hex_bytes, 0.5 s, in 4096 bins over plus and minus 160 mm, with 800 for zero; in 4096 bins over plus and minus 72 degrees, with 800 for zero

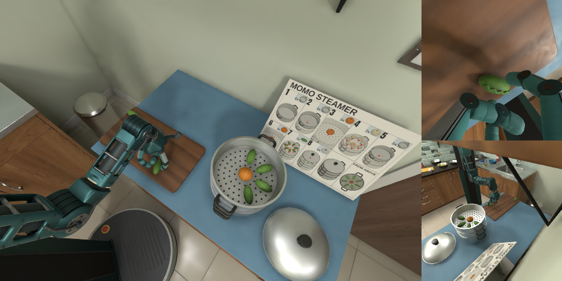R -202 698 293, -5 96 -29, -17 -30 -94, 45, tips 0 30 107, 27 16 153, -27 15 152. Base. Camera 739, 1 87 49, 100 -1 0

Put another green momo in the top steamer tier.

8057D9882800800800B2D800800800800800800800800800800800800
